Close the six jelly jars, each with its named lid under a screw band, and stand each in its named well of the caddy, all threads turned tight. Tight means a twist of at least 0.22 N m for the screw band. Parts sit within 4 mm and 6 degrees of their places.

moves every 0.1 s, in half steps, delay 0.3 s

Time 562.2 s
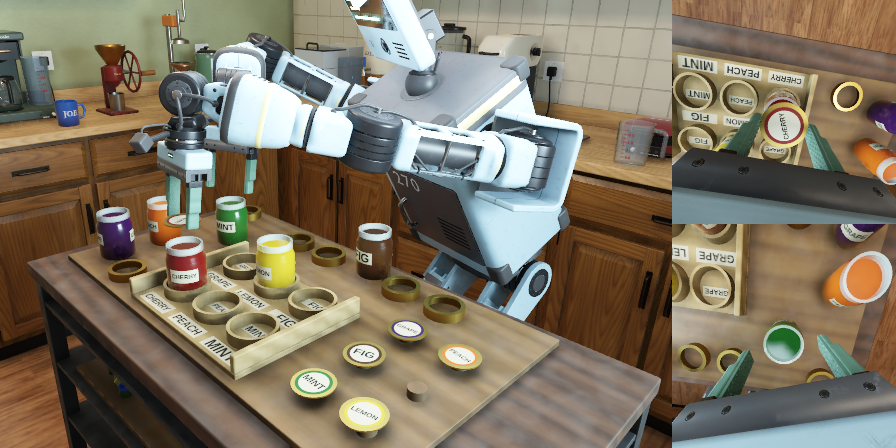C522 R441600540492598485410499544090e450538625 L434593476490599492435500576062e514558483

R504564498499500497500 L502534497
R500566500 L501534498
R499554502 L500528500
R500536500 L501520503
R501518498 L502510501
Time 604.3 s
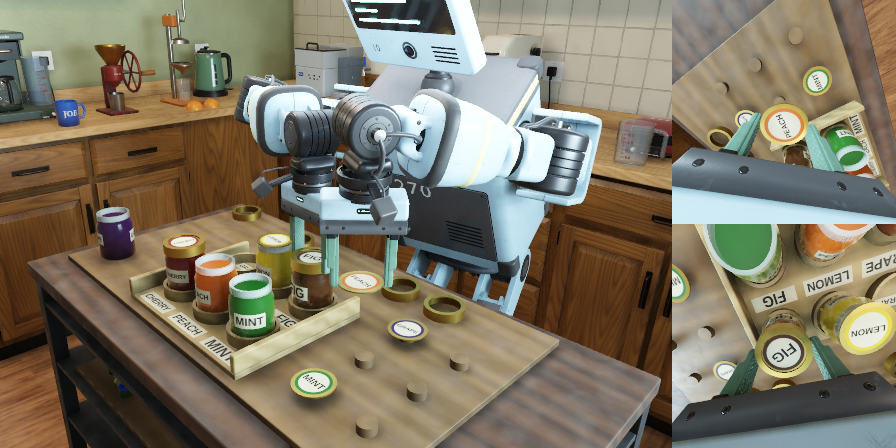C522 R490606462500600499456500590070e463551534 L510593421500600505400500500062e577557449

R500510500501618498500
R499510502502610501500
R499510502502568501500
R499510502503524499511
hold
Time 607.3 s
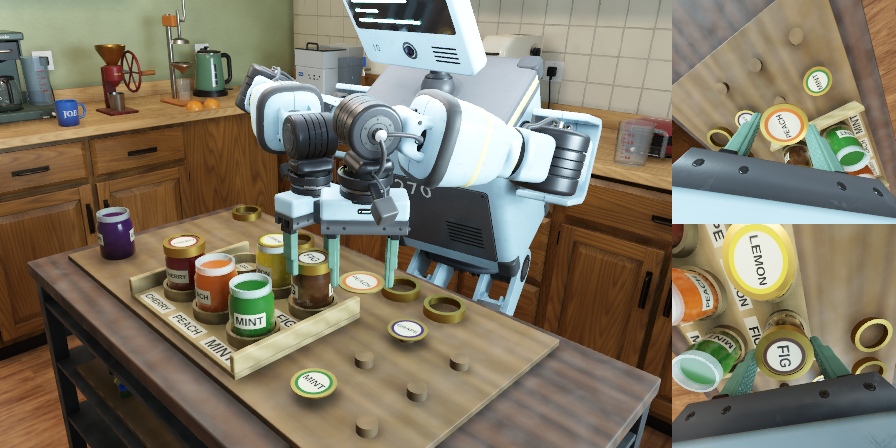C522 R490607462500600499574500568070e464548535 L510593421500600505400500500062e577557449

hold
hold
hold
R500500500
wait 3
R500500500500500500516
hold
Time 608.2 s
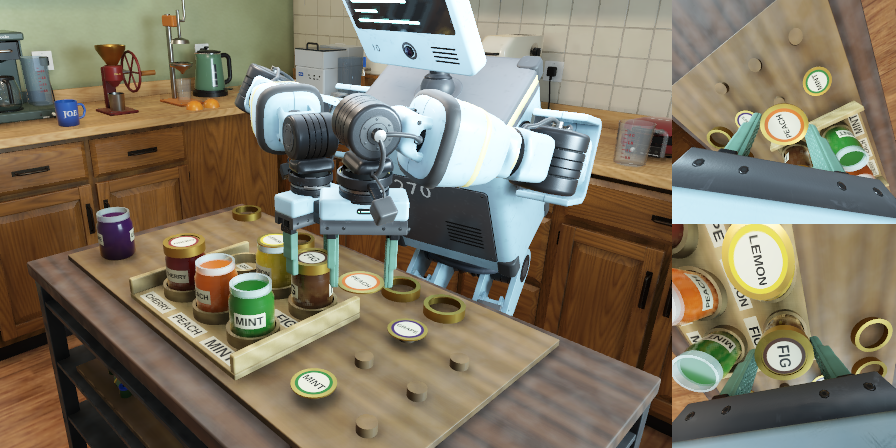C522 R490607462500600499574500568070e464547535 L509593421500600505400500500062e577557449

hold
hold
R500496500
R497480501502502501500
R497464501
R500452500500502500500
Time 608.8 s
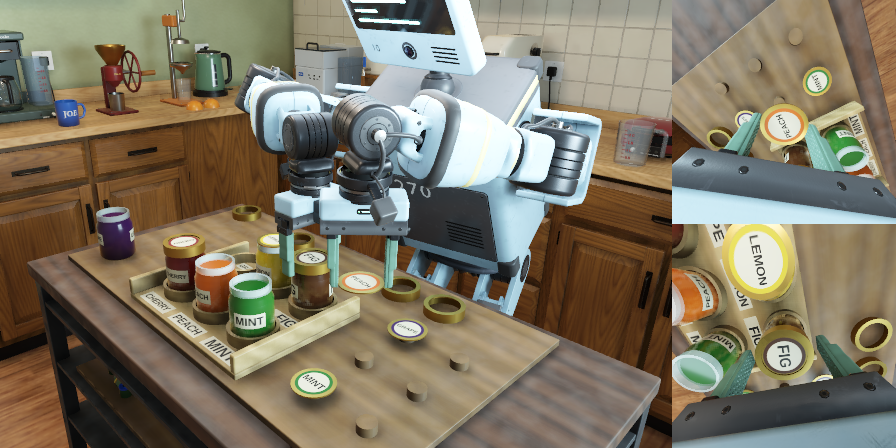C522 R490606462500600499574500568086e464547535 L509593421500600505400500500062e577557449

R500452500
R500472500
hold
hold
hold
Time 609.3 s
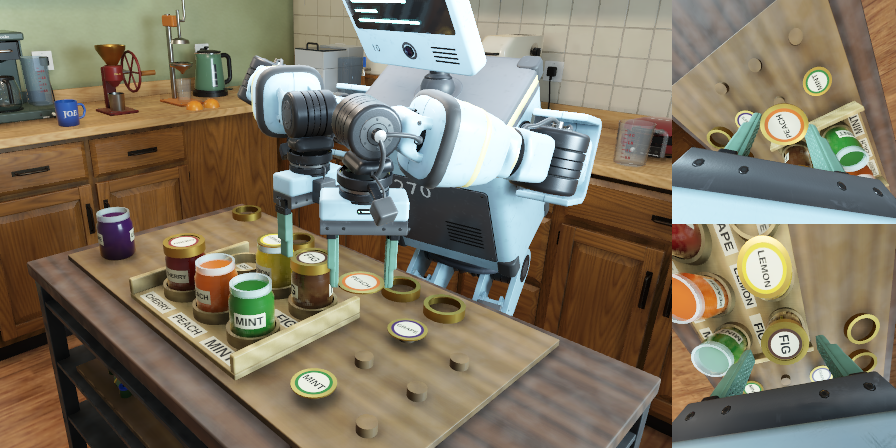C522 R489596462500600500575500567086e466543535 L510593421500600505400500500062e577557449

R500500500
hold
L502500501
hold
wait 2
B500500495
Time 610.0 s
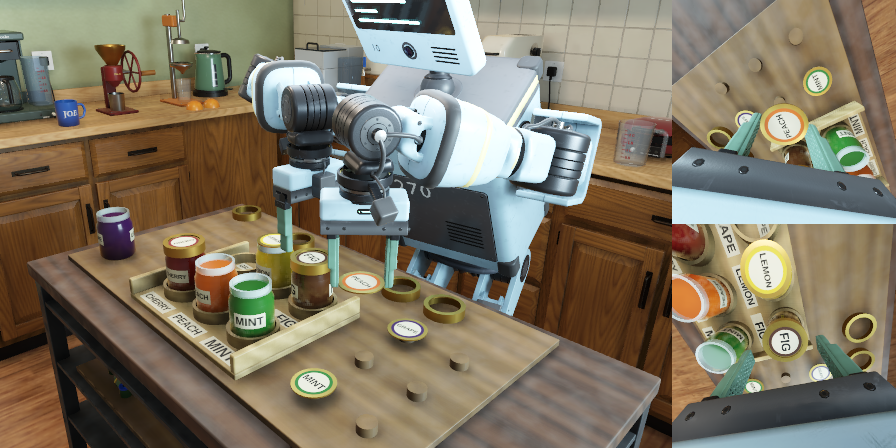C522 R489596462500600500575500567086e466543535 L510593421500600505400500500062e578557449

B500500481
B500500463
B500500449
B500500440
B500500438
L500498500 B500500441
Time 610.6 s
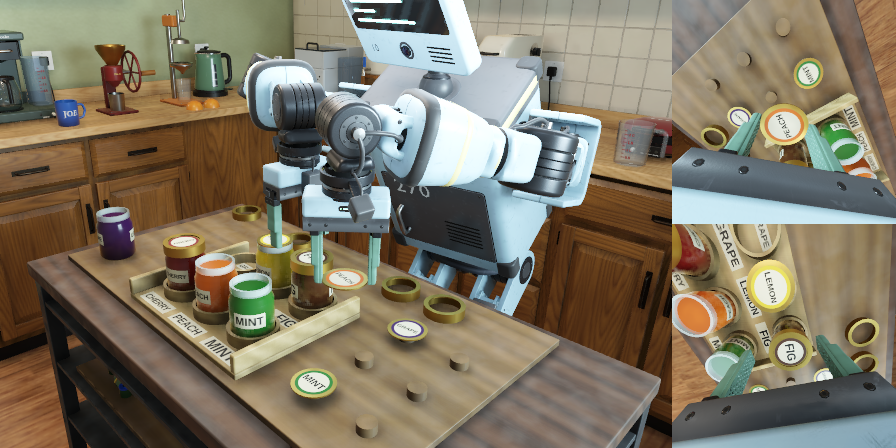C522 R478596471500600500581500559086e462543546 L495593428500600505400500510062e565557449

B500500451
B500500467
B500500485
hold
hold
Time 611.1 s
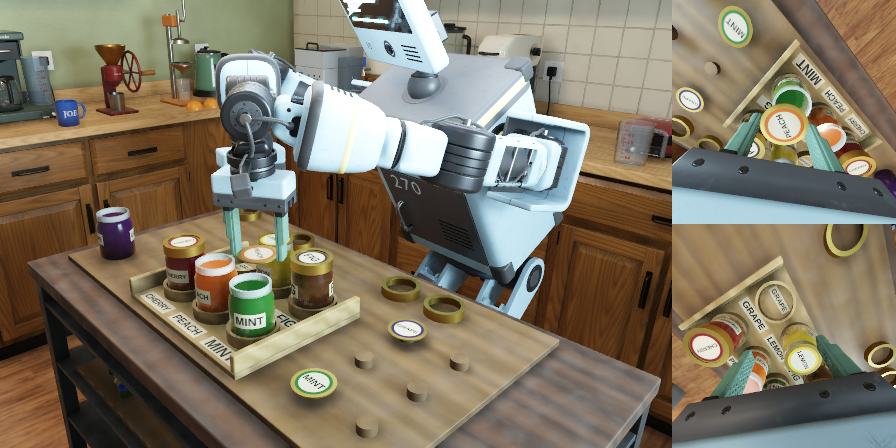C522 R460596490500600500591500542086e459543569 L468593445502600505404500528062e540557453

hold
hold
R473502511502486501504
R445502522503472502500 L496500502500498500500
R416504534503456502500 L481500514500486500500
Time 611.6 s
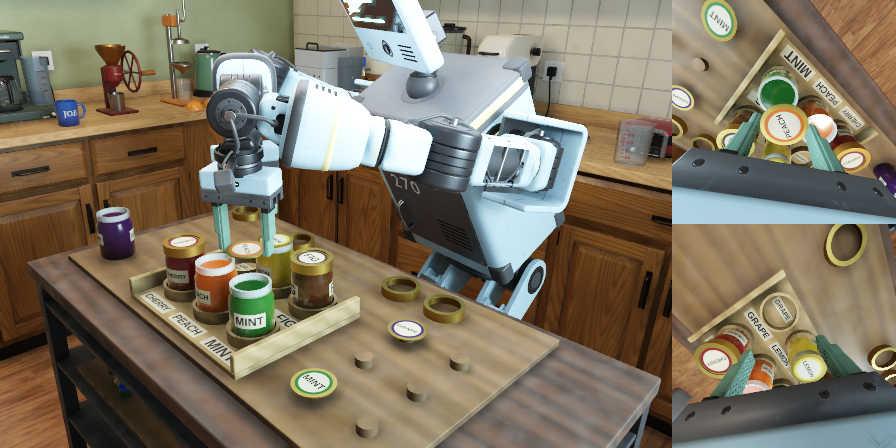C522 R459596492500600500591500541086e459543569 L466593446501600505404500530062e540557453

R396506542505444503500 L463500528500472500500
R384506546506438506500 L448500540498456499500
R381508547505436508500 L441500543498446499500
R382506545505438508500 L450500537500454500500
R381506547505438508500 L465500528499466502500
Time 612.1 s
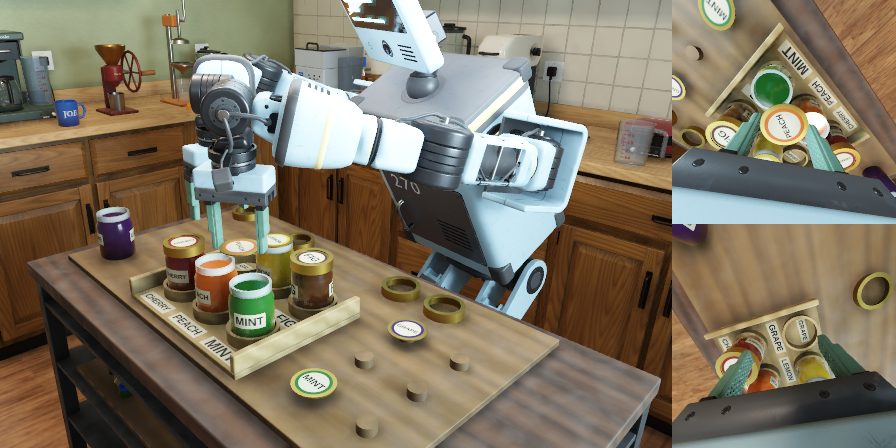C522 R436597501496600503565500576090e453547575 L459593452501600505400500509062e533556461

R381506544502436508500 L482500512499480502500
R382506542502436508500
R387506541501436510500 L500500500
R402506534499438509500
R423504526500450507500
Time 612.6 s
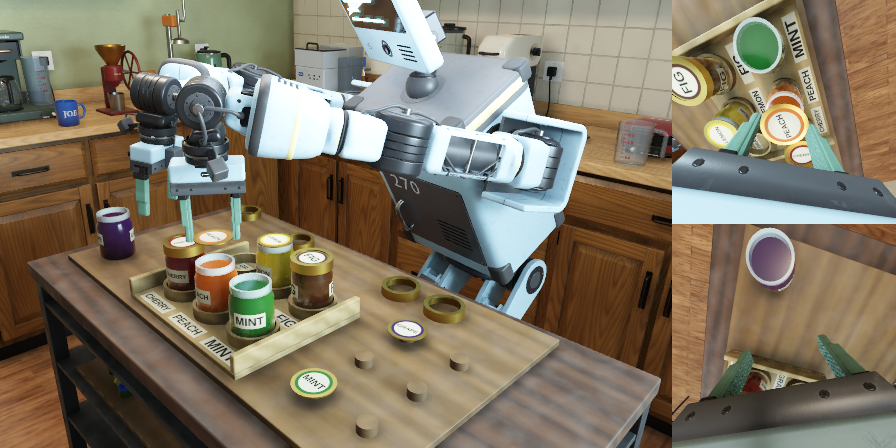C522 R406599513489599502517500599090e448553580 L451593458499600505402500482062e525556472

R449502517498464506500
R474500507499480504500
hold
hold
hold
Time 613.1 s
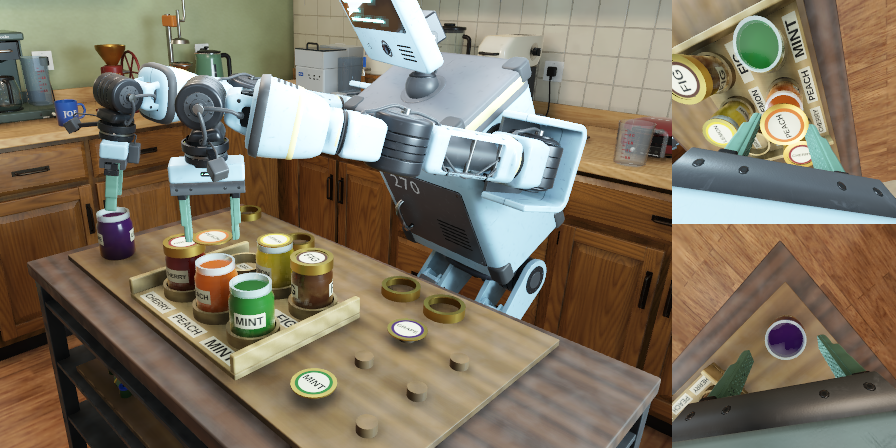C522 R385600521484599495472500596090e448557578 L451593458499600505402500482062e525556471

hold
hold
hold
R499500497
hold
R501500498
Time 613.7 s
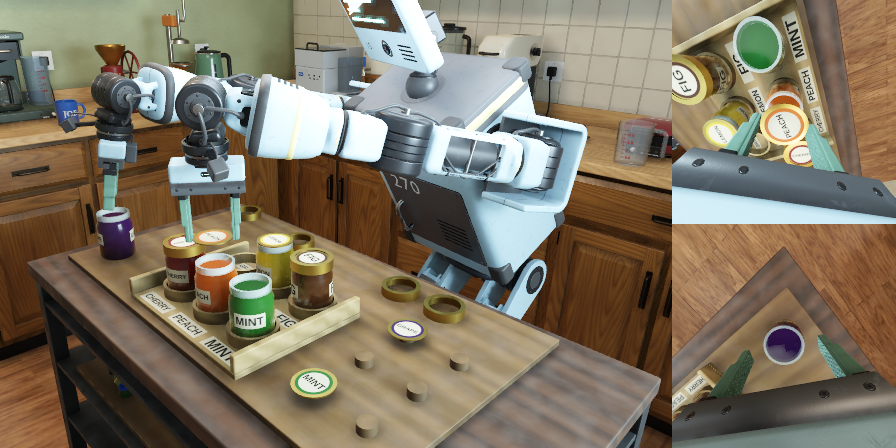C522 R385600521483598495471500596090e448557578 L451593458499600505402500482062e525556471

hold
hold
R503522499 L500514500
R503544499498500499500 L501528498
R502562501 L499534497
R501568498 L500532500
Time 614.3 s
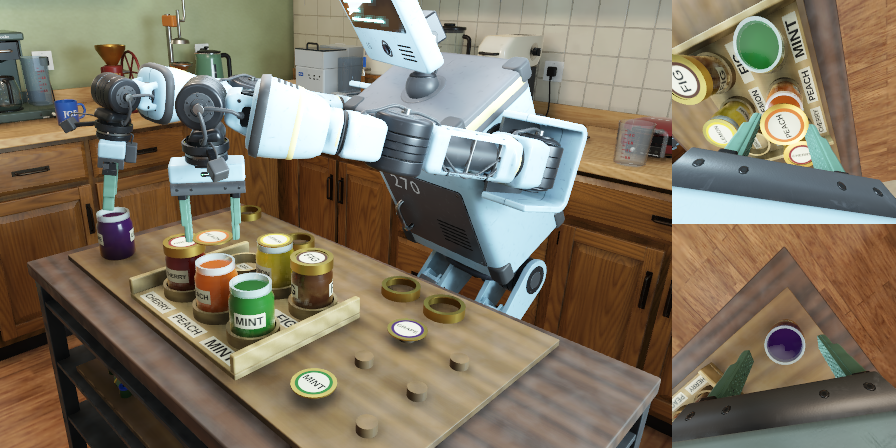C522 R385600521483598495471500596090e447558578 L451593458499600505402500482062e525557471

R500554500 L502528501
R502536501 L501522498
R502516501 L500512500501500498500
R500506500
hold
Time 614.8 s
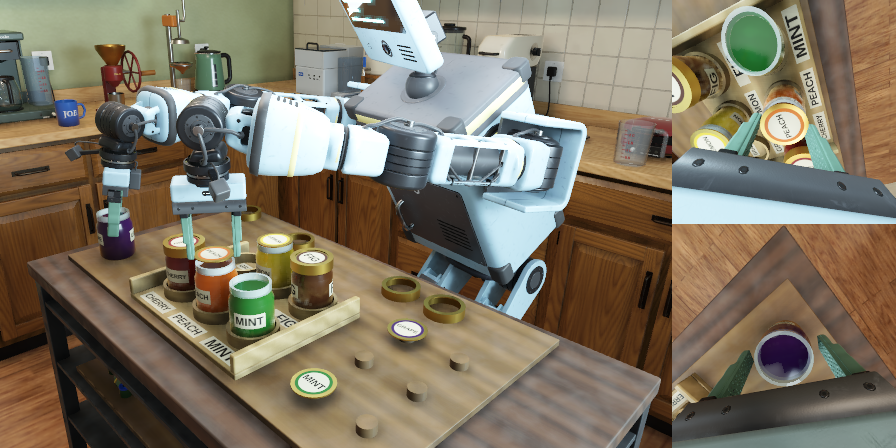C522 R385616520483598495471500596090e444564582 L451602458499600505402500482062e527561467

L501500498
hold
hold
hold
R500500500500500500468 L500500500500500500520
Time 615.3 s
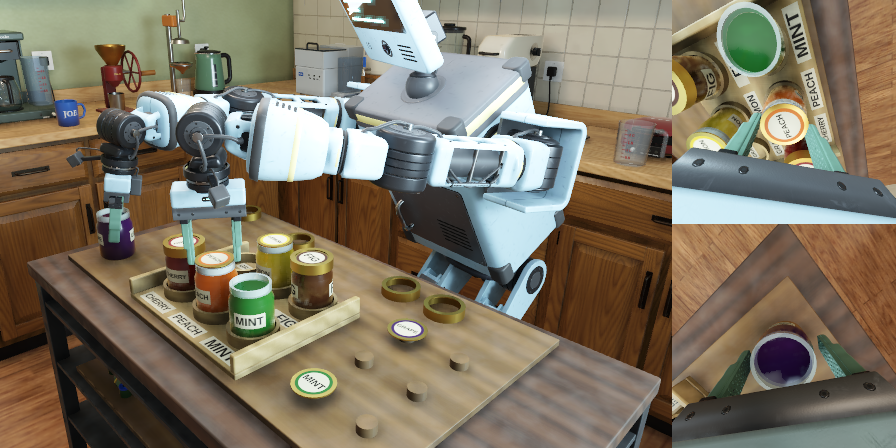C522 R385617520484598495471500596090e444565582 L451603458500600505402500482062e526562467

hold
hold
hold
hold
hold
R512492496 L500486500
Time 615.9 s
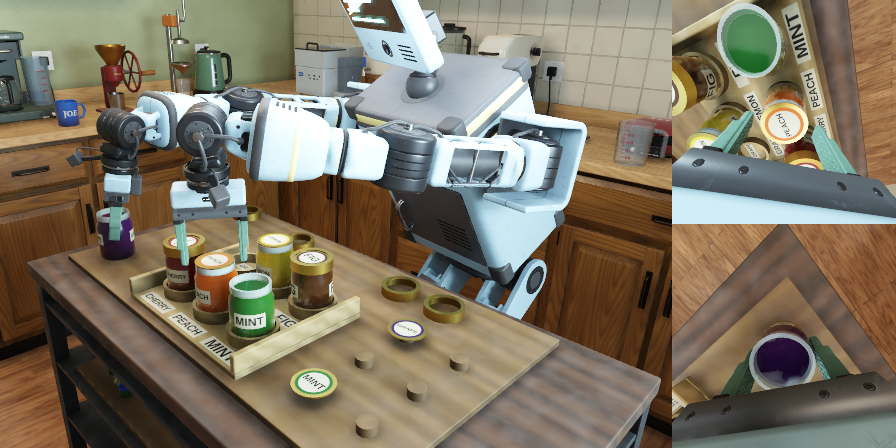C522 R385617521484598495471500596069e444565582 L451603458499600505402500482082e526562467

R530476491 L501458498
R557460482 L510442488500500500503
R586454475e499454528 L526446471e518466490
R605460468e503454521 L546466449497500501500
R614466464e506462509 L567486422
R618470462e509470497 L581502405498500499500
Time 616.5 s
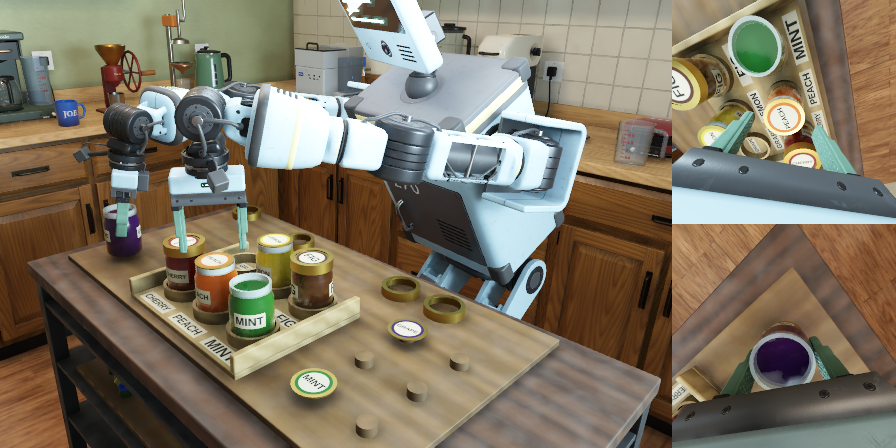C522 R394612518483598495471500596069e443558587 L452594456500600505402501482085e527556468

R616472461e515468488 L584502400
R618474462 L585506403498500499500
R619476463 L585514403
R614482464 L578534410498500499500
R606490466 L570558419
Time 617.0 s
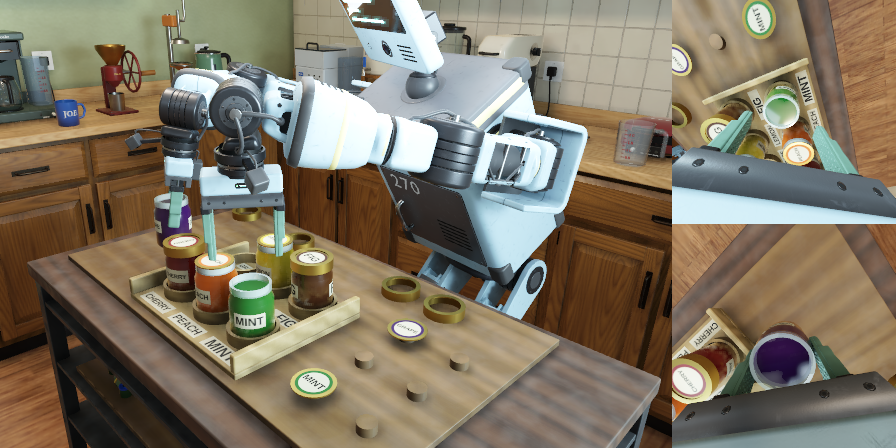C522 R425604507483598495471500596069e447549586 L472591433500600503402500482085e547556448

R585500472 L554580435497500501500e553536466
R555512481 L541594452497500501500e544538474
R530514491 L526590471
R511508498 L510570488498500499500
L501542498
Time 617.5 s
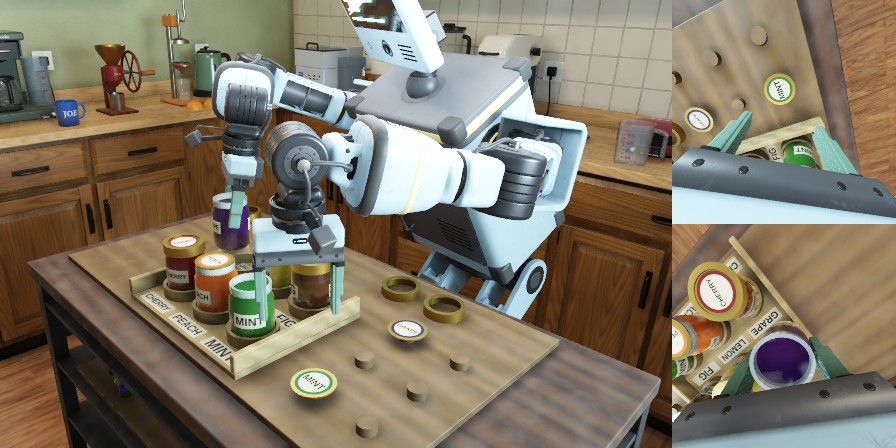C522 R453602498483598495471500596069e452545577 L491606411500600501402500482085e563565437

L499516502
hold
R500496500
hold
hold
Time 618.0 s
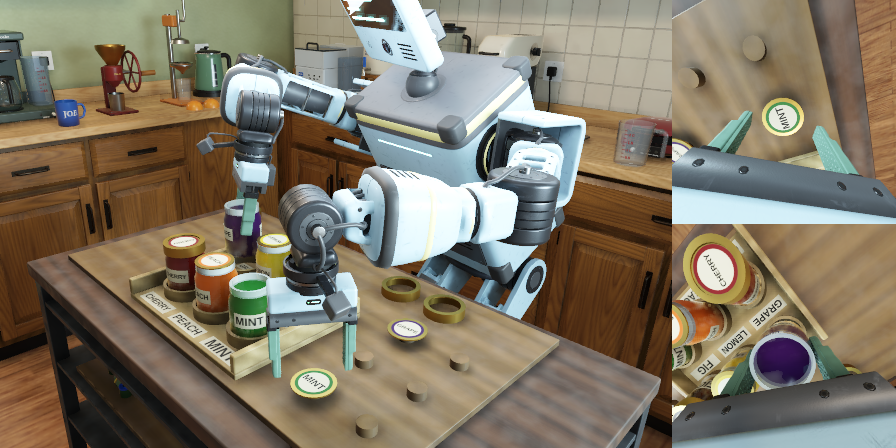C522 R455604498484598495471500596069e452546577 L493619408500600500402500482085e565570436

hold
R500512500 L503514499
R500528500 L503530499
R500536500 L501532498
R500534500 L500522500
R499530502 L502512501
R500522500
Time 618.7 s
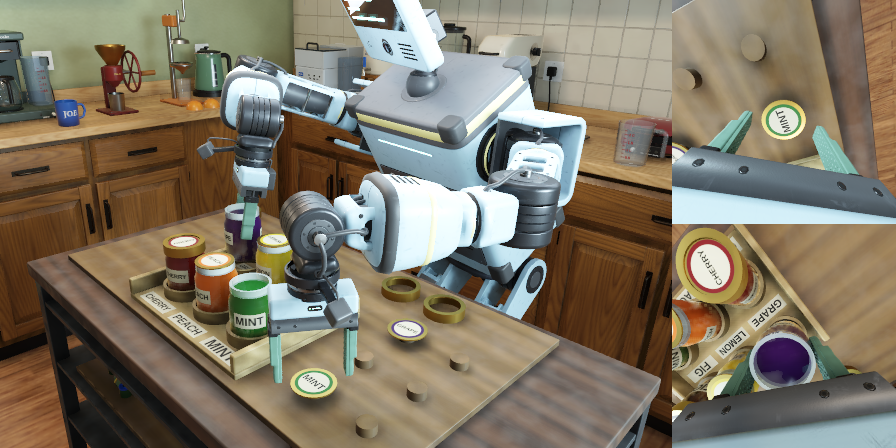C522 R455608498483598495471500596069e451548576 L493623408500600500402500482085e565572436

R502512501
L500500500
hold
hold
hold
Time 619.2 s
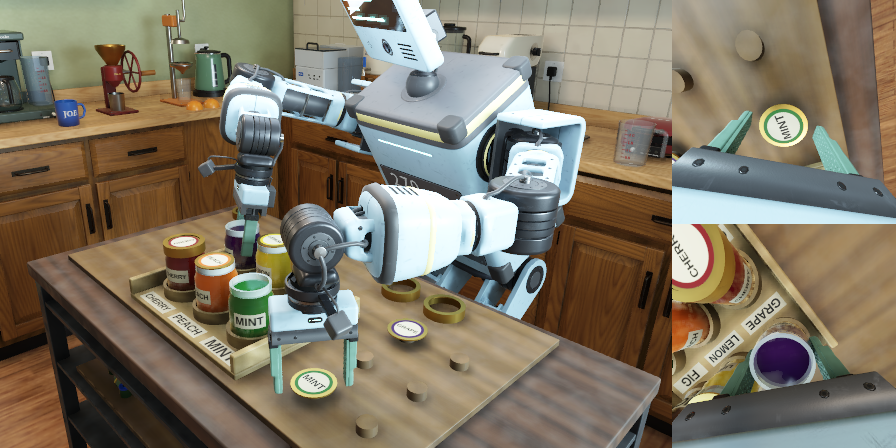C522 R455615498483598494471500596069e451551576 L494626408500600500402500482085e565573436

R500498500
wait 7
R500500500500500500515 L500500500500500500469
hold
hold
hold
R500494500 L499494502
R500472500 L494470506
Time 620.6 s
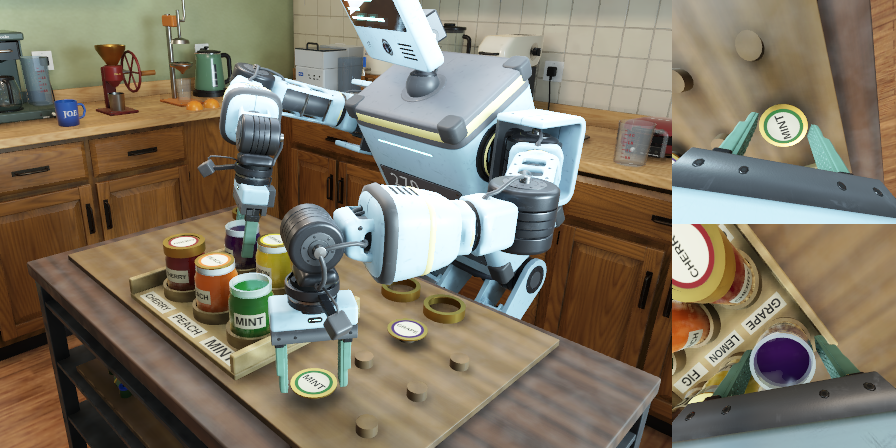C522 R455614498483598494471501596084e451551576 L494626408500600500402500482063e565573436

R502446501 L486440515
R504428505 L475416531
R507424514500496500506 L459404548
R524446540501480498500 L445408562
R543476566503462495500 L437422574
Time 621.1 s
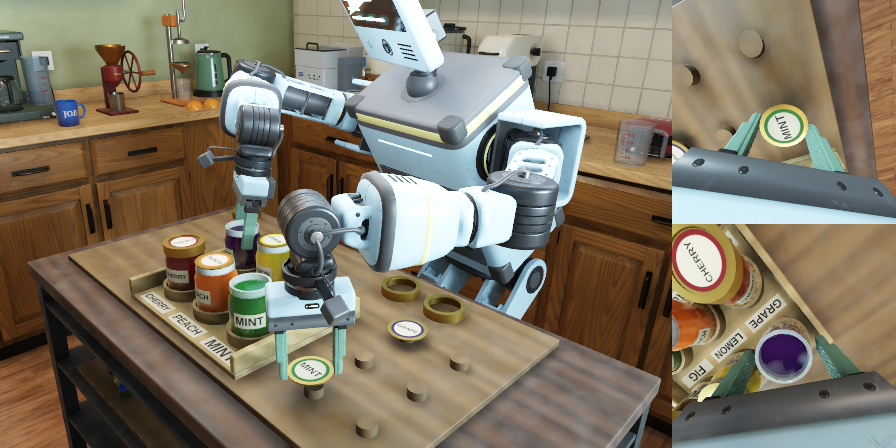C522 R455606498483598495471500596084e452546577 L491617410500600500402500482063e563568437

R557496588504440493500 L431442579e440462544
R564514596505424492500 L435458574
R561542593508416491500e469528566 L449474560
R552568582511416490500e474538547 L465488539
R543580566512416493500 L484496518
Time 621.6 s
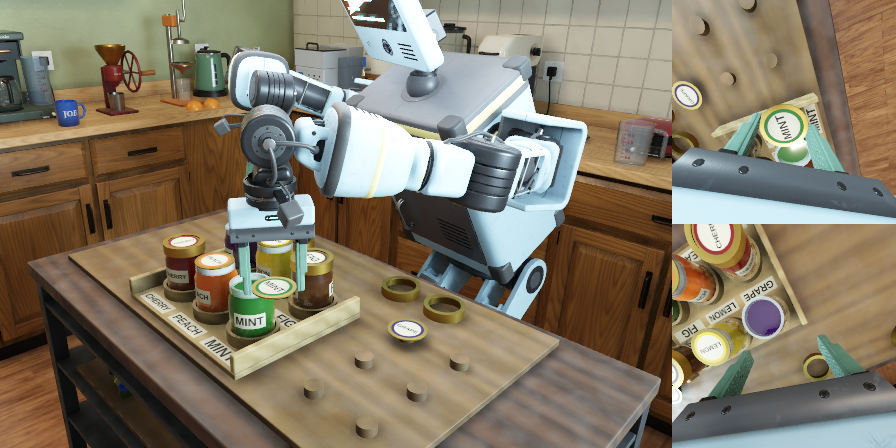C522 R466597514489599492439500580090e446544593 L475596429500600500402501482063e547558448

R534580551512420496500 L495498504
R525566535509436497500
R515542521507456497500
R505522510503478499500
hold
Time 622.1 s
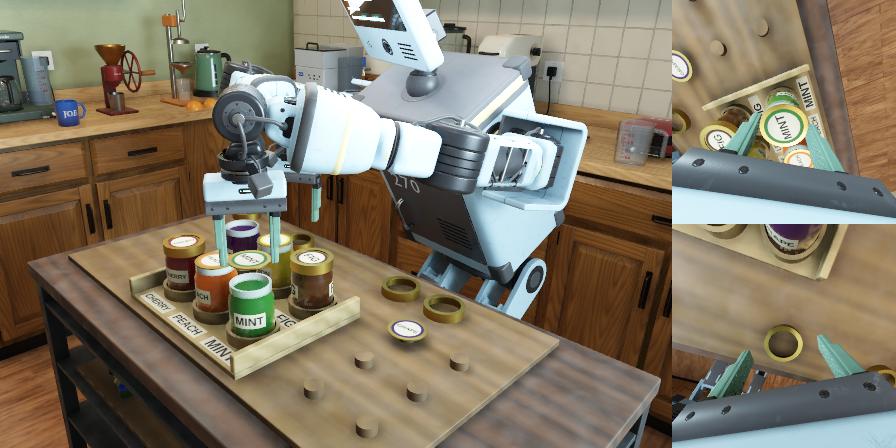C522 R479617533500600498400500510090e440555601 L469593436500600500402500482063e542557451

R500500500500500500500
hold
hold
R498520499 L500514507
R500540500 L497526515
R500544500 L497532515
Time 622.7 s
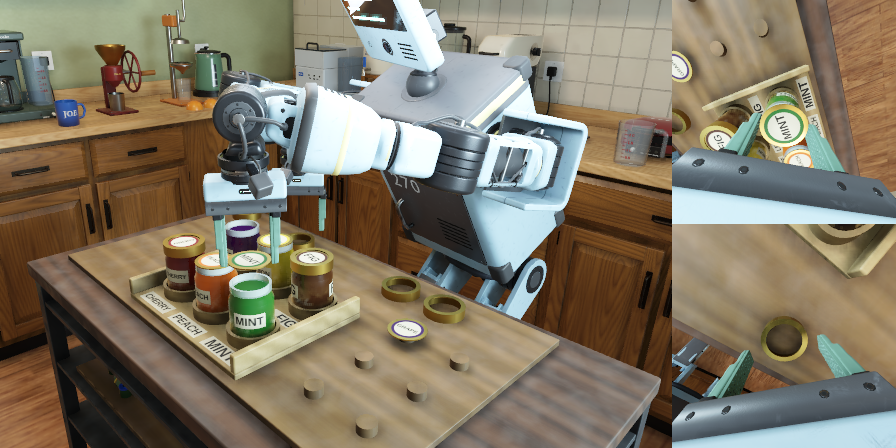C522 R479620534500600500400500500090e440557601 L469593437500600500402500482063e542557451

R501532498 L497532512
R500518500 L498528506
L501524503
R500500500 L500514500
L500504500
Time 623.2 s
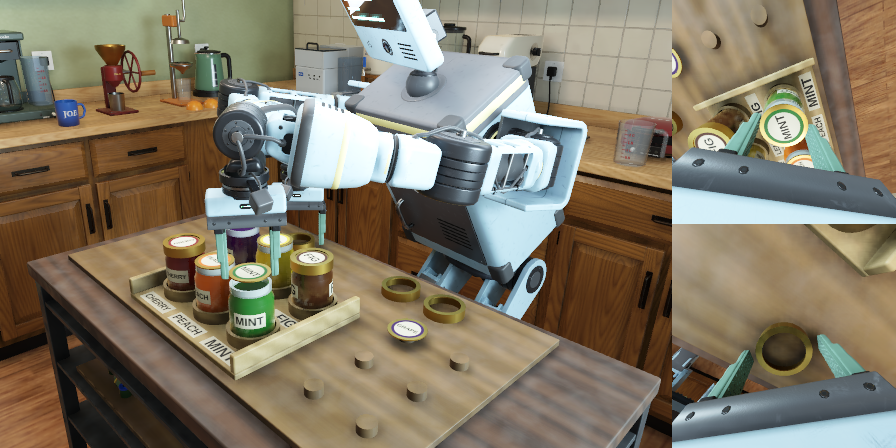C522 R479629534500600500400500500090e439562599 L468601439500600500402500482063e543561449

hold
hold
L500500500
hold
hold
R500500500500500500470 L500500500500500500519
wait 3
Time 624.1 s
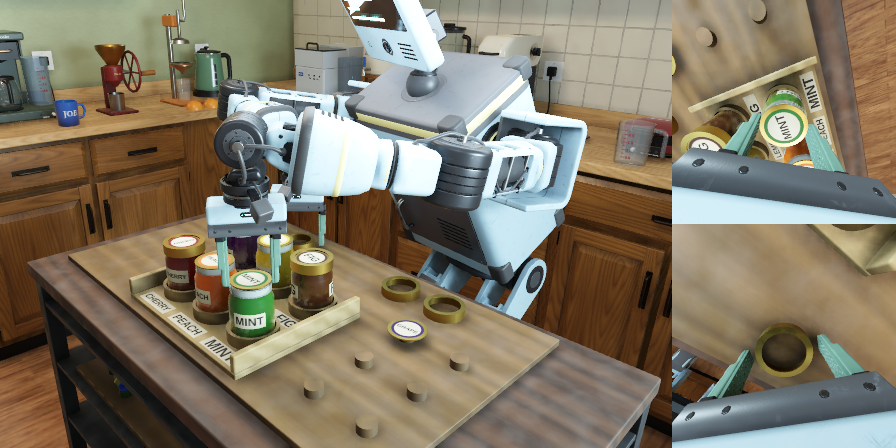C522 R479629534500600500400500500089e439562599 L468603440500600500402500482068e543562449

hold
hold
R499490497500480500500 L506486499
R499472490500446500500 L516460501
R498452477500418500500e508474484 L544446502499500502503e540470476
R495438463500402500500e512468474 L582450506e578478453
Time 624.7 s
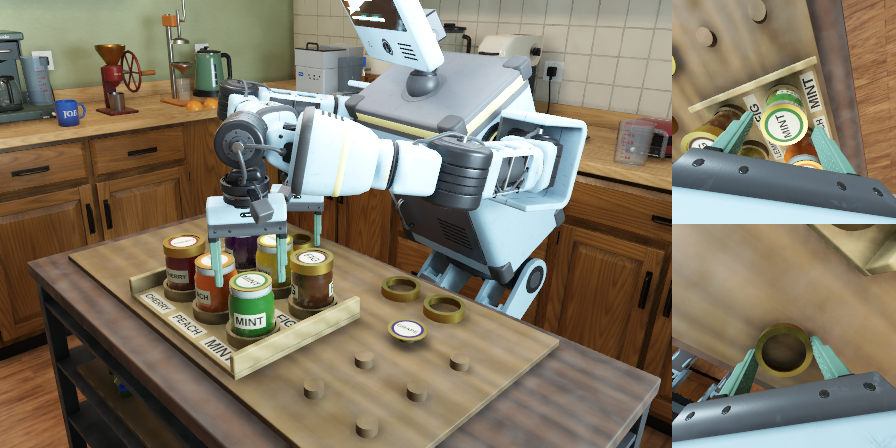C522 R479628534500600500400500494071e439562599 L469602439500600500402500482082e544562449

R496430452501398503500 L610466503e604490444
R496428445499398502500 L621484505501500498500e615498448
R493430438500398500500 L624500507
R492436432500400500500 L622516508
R492444425500400500500 L617532507
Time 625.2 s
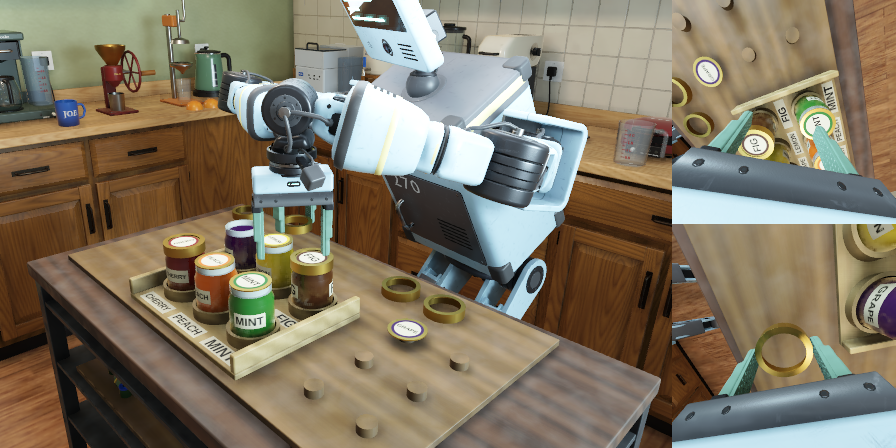C522 R478611523500600500442500418071e442555592 L492591441499600499402499482085e566557437

R490456420499400502500 L604556506
R490466417499402502500 L588574505
R490476417499406502500 L571580505
R490484420499410502500 L555576503
R490490427500410500500 L537566502e547520502
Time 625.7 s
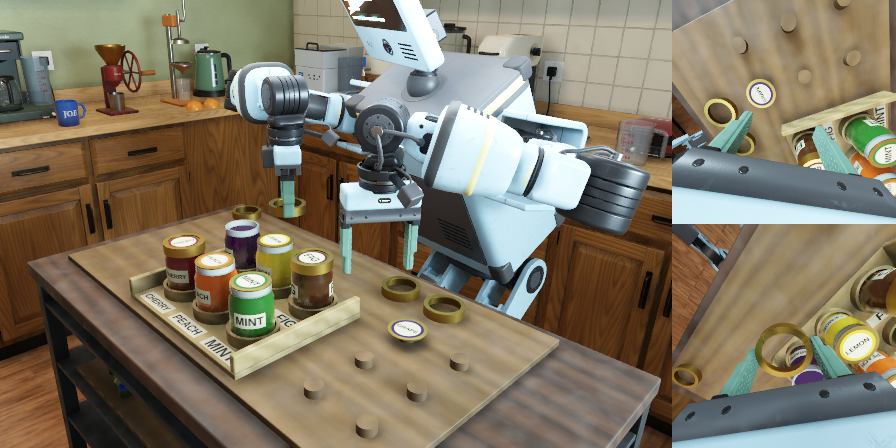C522 R476597503500600501532500405071e450554575 L521603442500600500402500482085e595566431

R492494432500410500500 L518552502
R492496442499410502500 L506534502
R493498455497412501500 L502516501
R497498472497430501500 L500504500
R498500489499464502500
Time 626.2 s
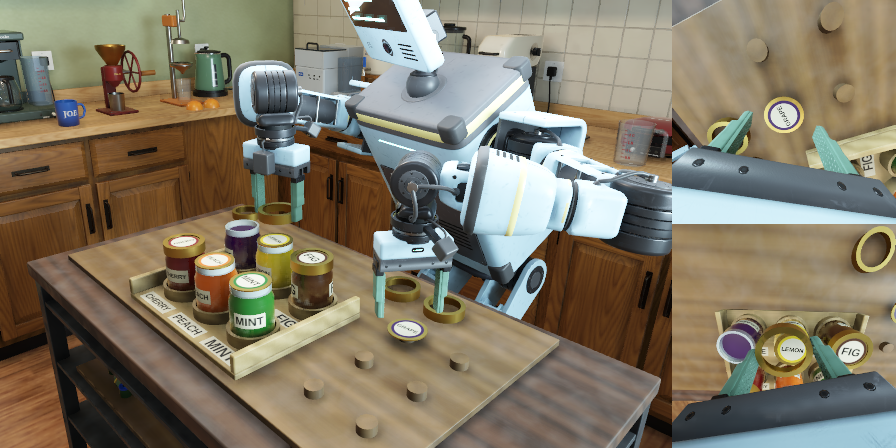C522 R473594483500600501593500463071e463555558 L530619443500600500402500482085e605571431

hold
R500500500
hold
hold
R499516502 L498516499
R498532503 L497532501
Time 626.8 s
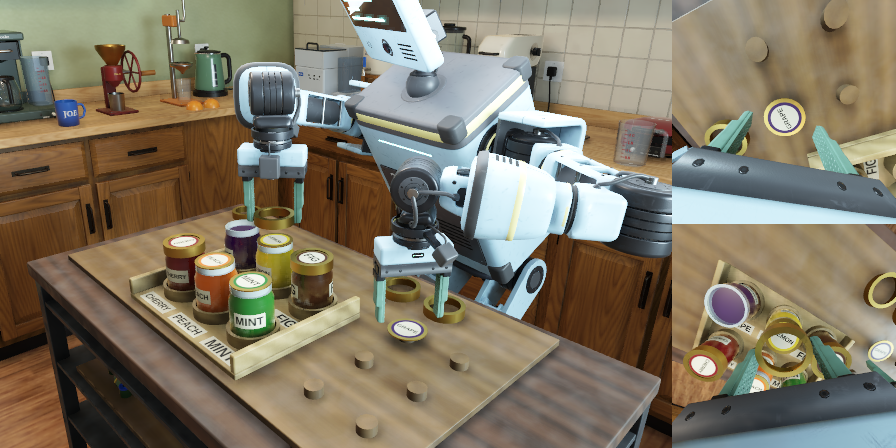C522 R473594480500600500600500494071e466556555 L530619443500600500402500482085e605572431

R498540503 L499532502
R499538502 L500524500
R500532500e494512501
R501526498e497506501 L500504500
R502516501
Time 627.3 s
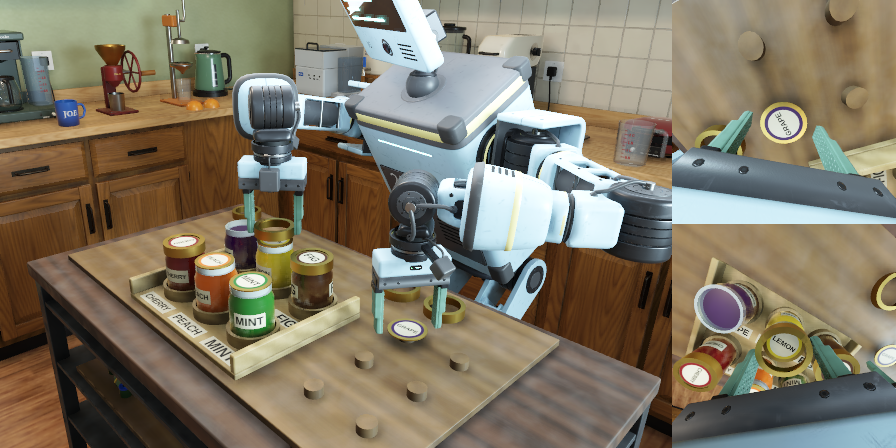C522 R473601480500600500600500494071e464560556 L529626443500600500402500482085e605574431

hold
hold
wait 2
R500506500501548498500 L500498500500500500469
R500506500501598498500
R502506501500616500500 L500500500
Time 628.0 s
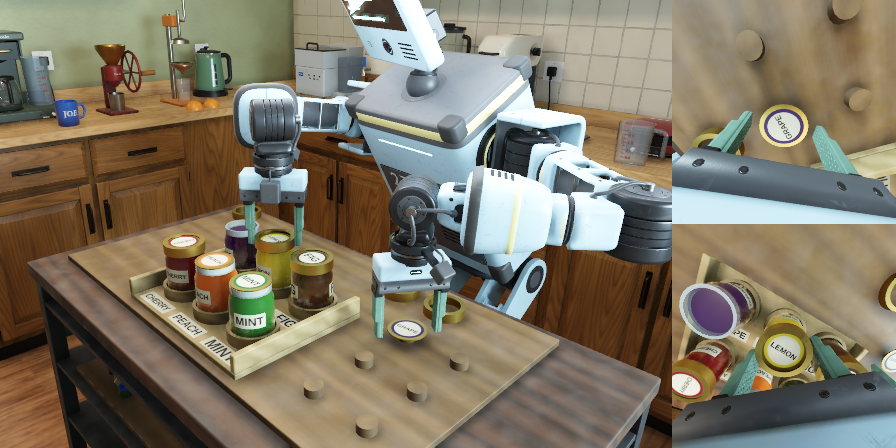C522 R473605480499600500600501494071e463560556 L529626443500600500402500482085e605574431

R502508501498618499500
R500508500499616497500
R500508500499616497500
R500508500500618500500
R500508500500618500500 L497496501
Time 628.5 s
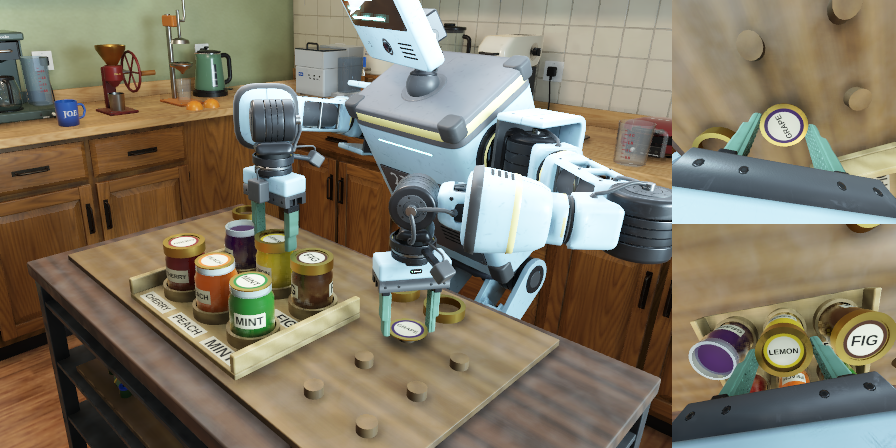C522 R473605480499600500556500417071e464560556 L529626443500600500402500482063e605574431

R500508500498618499500 L489474502
R500508500498618499500 L477448506
R500508500500618500500 L459422511
R500508500500616500500e501488503 L444406516e435460498
R500508500500616500500 L439404517e427454505
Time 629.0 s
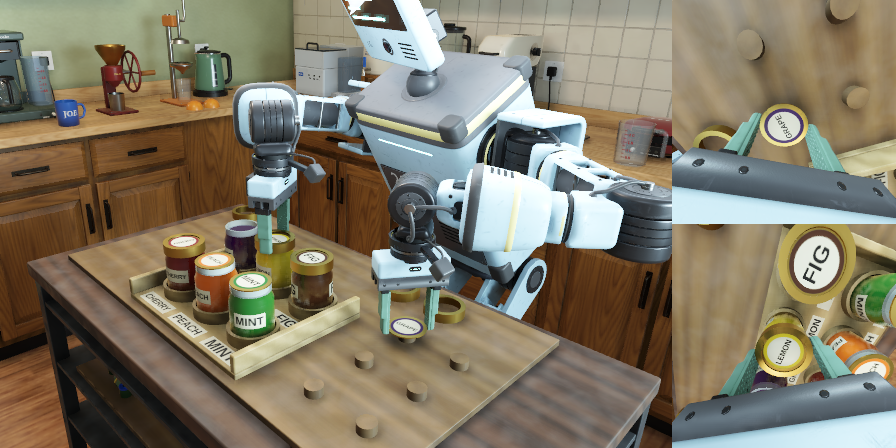C522 R473605480500600500451500413071e464559556 L528622443500600500402500482063e603572431

R499508502500618500500 L441412517e431458507
R499508502500618500500 L454432513e449464509
R499508502500616500500 L467454510e464478508
R499508502502618501500 L485478505e481492504
R500508500503618499500
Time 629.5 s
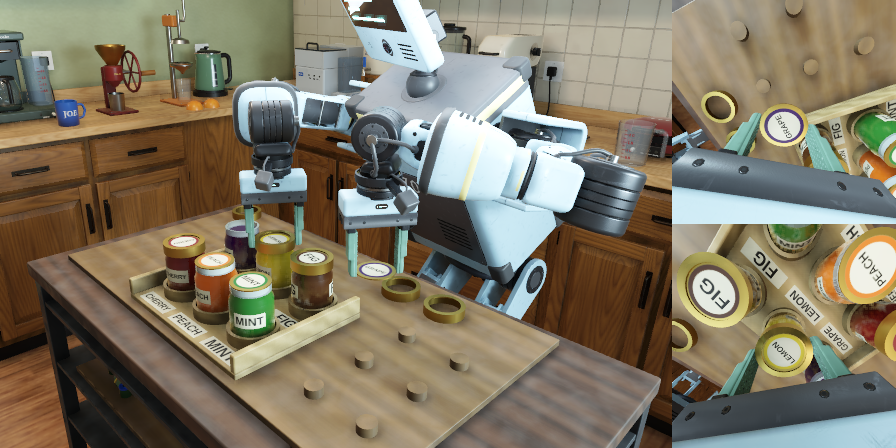C522 R473605480500600500400500504071e464556557 L513597448500600500402500482063e585561432

R499508502503618499500 L500502500
R499508502500618500500
R501510503500618500500
R499510502501618498500
R499510502501618498500
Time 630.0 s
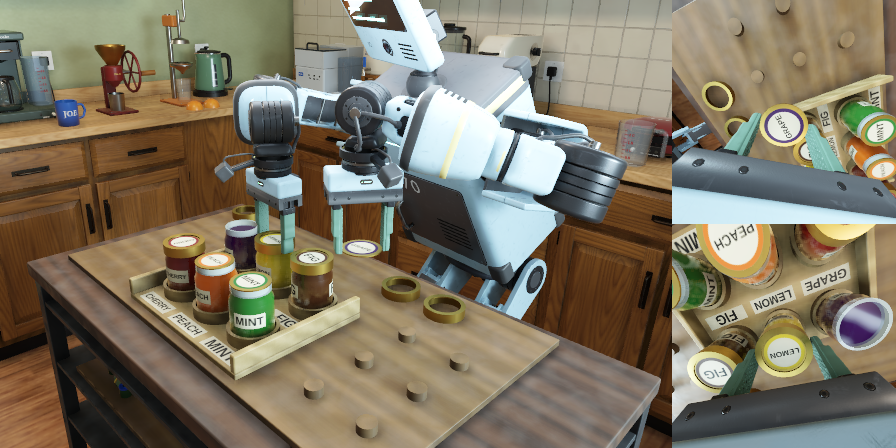C522 R473605480500600499469501595071e464554557 L510593449500600500402500482063e582560433

R501510503503618499500
R501510503503618499500
R501510503501608498500
R501510503501568498500
R501510503503524499510
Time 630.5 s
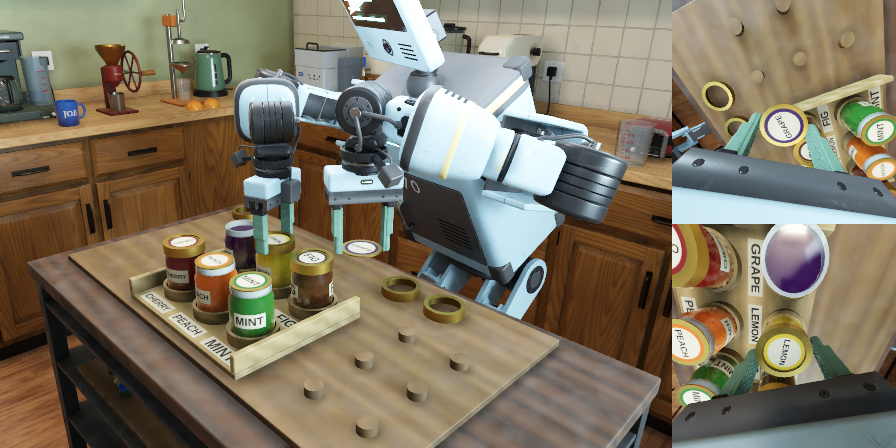C522 R473605480500600499564501577071e465551557 L510593449500600500402500482063e582560433

hold
hold
R500498500
R500498500500494500500 L500500500
R500496500500452500500
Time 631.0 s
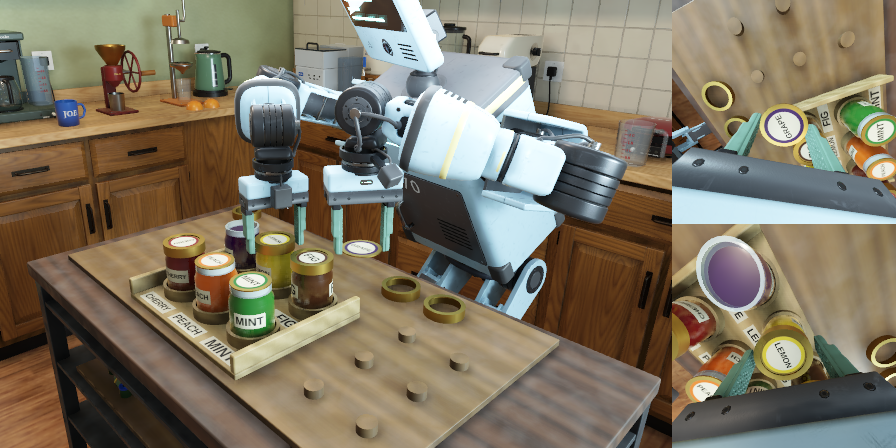C522 R473607480500600500589500545081e466550557 L510593449500600500402500482063e582560433

R500496500500408500500
R500496500500388500500
R500496500500384500500e499502502
R500494500498384499500
R500494500500394500479
